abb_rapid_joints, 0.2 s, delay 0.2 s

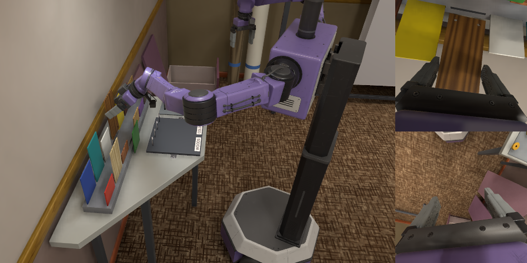R joints 156 73 35 129 75 105 -128, 383 -291 257, 0 0 -100, 62 79 0, 94. L joints 94 63 74 99 -120 -68 95, 652 384 184, 70 29 -66, -36 93 2, 88. Torso joints 775. Base. Camera -114 1199 935, 34 -70 -63, -89 -45 2
T_ROB_R: MoveAbsJ [155.6,72.9,34.6,129.0,74.7,105.2,-128.0], vmax, fine, tool0;
T_ROB_R: g_MoveTo 94.0;
T_ROB_L: MoveAbsJ [94.2,63.3,73.9,99.5,-120.3,-68.2,95.1], vmax, fine, tool0;
T_ROB_L: g_MoveTo 87.9;
Set_torso [775.4];
Set_base [0.0,0.0,0.0];

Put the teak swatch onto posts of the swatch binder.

T_ROB_R: MoveAbsJ [155.5,73.0,34.5,129.2,74.5,105.0,-127.8], vmax, fine, tool0;
T_ROB_L: MoveAbsJ [99.6,70.9,74.4,113.4,-116.3,-75.4,55.6], vmax, fine, tool0;
T_ROB_L: g_MoveTo 80.0;
Set_torso [777.0];
Set_base [0.2,0.0,0.0];
